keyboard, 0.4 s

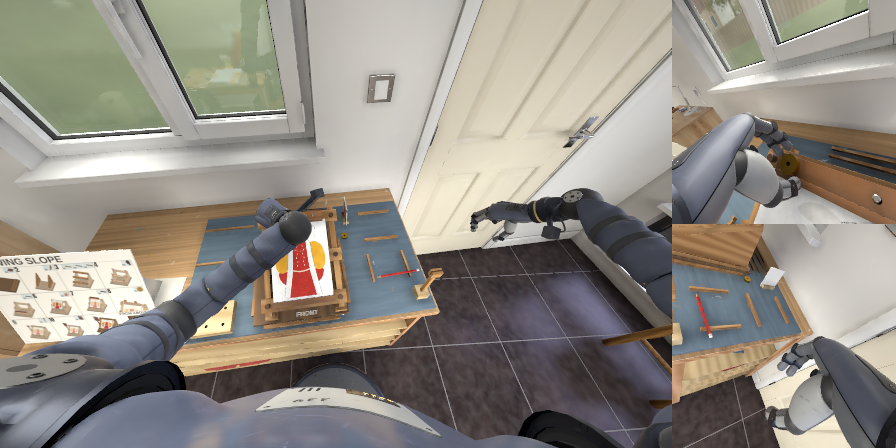R 469 570 410, 0 100 0, -74 0 67, 49, tips 15 15 124, 23 79 126, 6 79 125, -10 40 67, -21 39 60. L -174 533 444, -6 91 42, 79 30 -54, 36, tips 15 -21 124, 24 -72 125, 7 -72 125, -10 -40 66, -21 -39 60. Base. Head 6 52. Camera 1558, 0 79 61, 100 0 0

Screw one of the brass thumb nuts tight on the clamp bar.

L> f1 x15 thumb 0 -5 0 index 0 9 0 middle 0 9 1 ring 0 0 1 little 0 -1 0
